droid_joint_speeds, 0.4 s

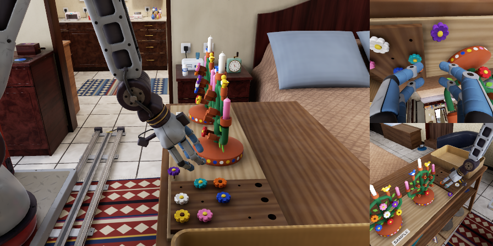R joints -36 23 143 33 -23 -88, 698 235 97, 55 15 -82, -5 99 15, 31, tips 18 -23 147, 18 24 147, -18 23 147, -18 -24 146. Torso joints 386. Base. Camera 652 -433 512, 3 90 -42, 100 -4 -1

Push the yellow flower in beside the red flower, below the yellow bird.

[0.59, -0.10, -0.13, -0.67, 1.01, 0.18, 0.75, 0.000, 0.000, 0.000, 0.000, 0.000, 0.000, 0.000, 0.000, 0.000, 0.000, 0.000, 0.000, 0.000, 0.000, 0.000, 0.000]
